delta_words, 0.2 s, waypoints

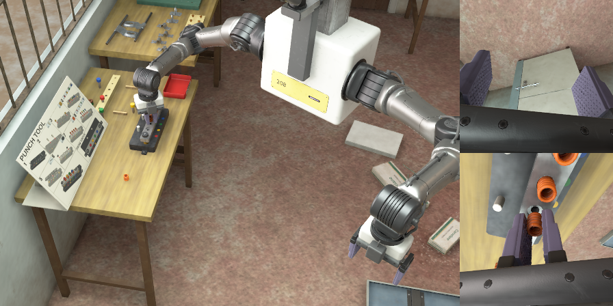R -257 1343 1552, 0 100 0, 94 0 35, 16. L 333 991 694, 0 100 0, 78 0 -62, 94. Base. Camera 1428, 2 70 72, 100 -2 0

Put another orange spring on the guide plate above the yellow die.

R left 1 down 7 away 1 tipaway 0 close 15 L right 0 B500500500
